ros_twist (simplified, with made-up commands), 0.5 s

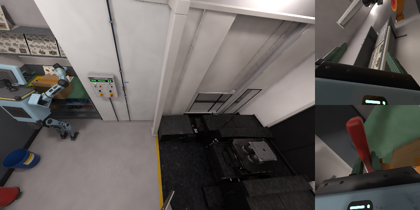R 590 -317 1274, 42 -20 -88, -77 43 -47, 22. L 503 243 1289, 30 -81 51, 78 -9 -62, 110. Base. Camera -858 -1746 2476, 63 -5 -78, 5 -99 11

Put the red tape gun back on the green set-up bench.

right_twist: {linear: {x: 0.004, y: -0.030, z: -0.206}, angular: {x: 0.42, y: 0.08, z: -0.58}}
right_gripper: {position: 0.000}
left_twist: {linear: {x: 0.013, y: 0.027, z: -0.130}, angular: {x: 0.40, y: -0.52, z: 0.12}}
left_gripper: {position: 0.110}
cmd_vel: {linear: {x: 0.000, y: 0.000}, angular: {z: 0.000}}
